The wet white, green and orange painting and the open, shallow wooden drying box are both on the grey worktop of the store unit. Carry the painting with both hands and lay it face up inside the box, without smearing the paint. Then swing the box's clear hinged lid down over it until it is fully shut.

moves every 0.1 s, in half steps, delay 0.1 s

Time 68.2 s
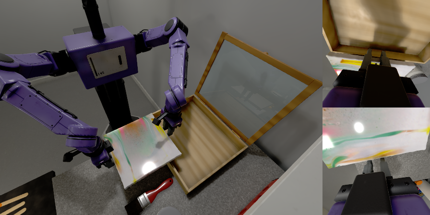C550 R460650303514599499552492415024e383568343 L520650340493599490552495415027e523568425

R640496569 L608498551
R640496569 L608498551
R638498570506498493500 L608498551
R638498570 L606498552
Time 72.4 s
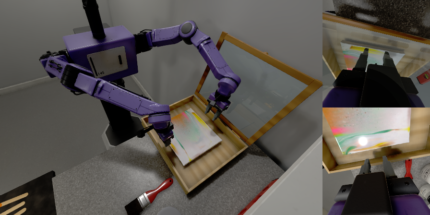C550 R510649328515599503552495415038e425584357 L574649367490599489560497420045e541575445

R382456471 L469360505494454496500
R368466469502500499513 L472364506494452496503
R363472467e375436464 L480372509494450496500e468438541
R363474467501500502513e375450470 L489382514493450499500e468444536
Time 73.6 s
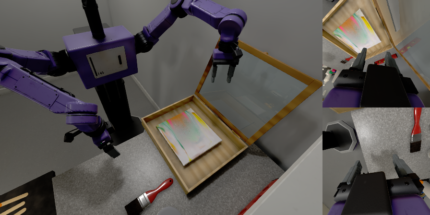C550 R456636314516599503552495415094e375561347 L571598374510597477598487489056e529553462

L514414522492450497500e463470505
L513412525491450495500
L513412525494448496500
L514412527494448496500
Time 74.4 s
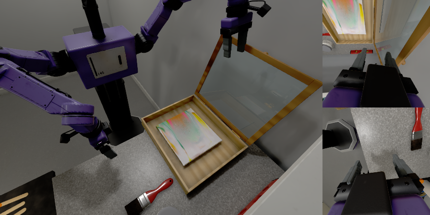C550 R455636313515599504552495415094e373561347 L578570383527594479588485545056e518545461

L577456551497468497500
L564470540497478497500
L538484522
L517492510499494498500
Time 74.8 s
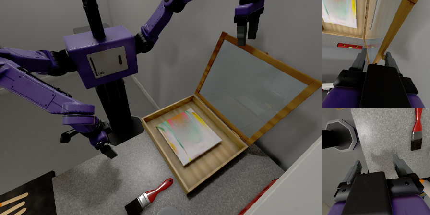C550 R455636313515599504552495415094e373561347 L591562391532593482578485561056e520547456

hold
L501498502
hold
hold
hold
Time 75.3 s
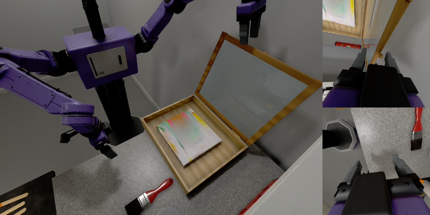C550 R455636313515599504552495415094e373561347 L591562392532593482577485562056e520547456

L505516498
L510532493
L516550491
L518556487
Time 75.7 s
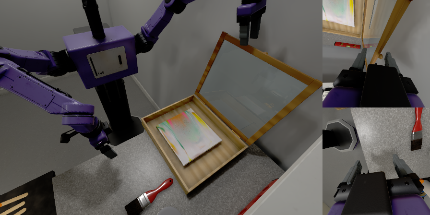C550 R455636313515599504552495415094e373561347 L592563392533593482577485562056e521547456

L509548485
L495534483503500497500e495496504
L472516477505500491500e479484503
L457504471509500485500
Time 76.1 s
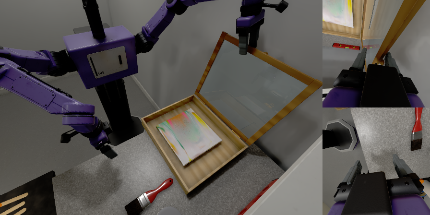C550 R455636313515599504552495415094e373561347 L594572389533593483577484561056e523548458

L443498464510500483500
L440496463512500482500
L443498464510500483500
L449496470509500485500
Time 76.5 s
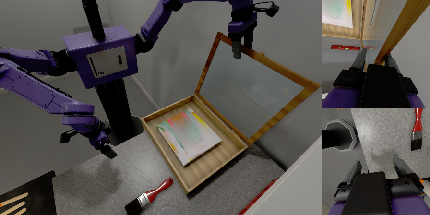C550 R455636313515599504552495415094e373561347 L585572384542590488575473560056e515544457

L462484484506500489500
L474470496504502494500
L485452506503510497500
L492440508505518498500
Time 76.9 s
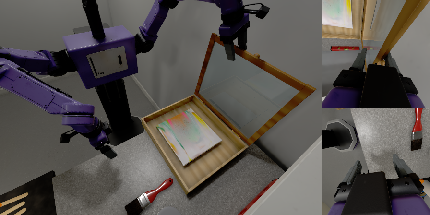C550 R455636313515599504552495415094e373561347 L579570381547588491573466559056e512542456

L502438505509530496500
L509446500513540494497
L514462498514546492500
L518476496514548492500
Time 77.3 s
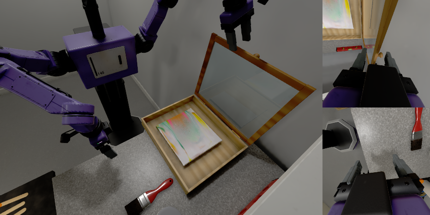C550 R455636313515599504552495415094e373561347 L579561382547587488580463547053e511542455

L518488496514548492500
L516494497514548492500
L516498497514548492500
L514500498514548492500
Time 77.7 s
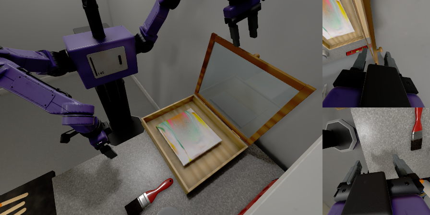C550 R455636313515599504552495415094e373561347 L582558381547586482587456521053e513543456

L516500497514548492500e511504510
L515500495513548490497e510506509
L515500495513548490500e511506506
L514500498514548492500
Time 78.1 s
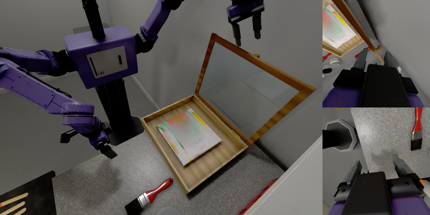C550 R455636313515599504552495415094e373561347 L584558380546586476586451490050e516544458

L514500498514548492500
L514500498514548492500
L514498498514548492500
L514500496514548492497
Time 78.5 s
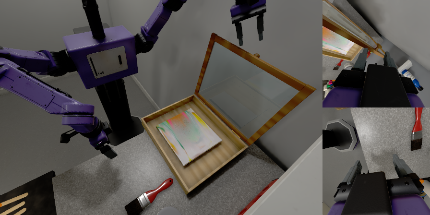C550 R455636313515599504552495415094e373561347 L587558380543585470577449463050e519546458

L512500497514548492500
L512500497514548492500
L513500499513546490500
L513500499514544492500
